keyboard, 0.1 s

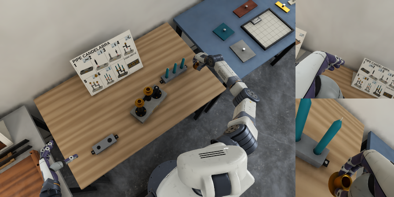R 317 1352 756, 0 100 0, -51 0 86, 23, tips 16 27 124, 24 64 126, 6 66 125, -10 40 61, -21 40 55. L -356 904 124, 38 52 76, 90 0 -44, 96, tips 15 12 123, 21 -106 124, 4 -106 125, -13 -107 122, -28 -104 102. Base. Camera 1435, -2 93 35, 100 2 0

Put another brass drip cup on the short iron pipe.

R> a9 r18 s7 q6 x15
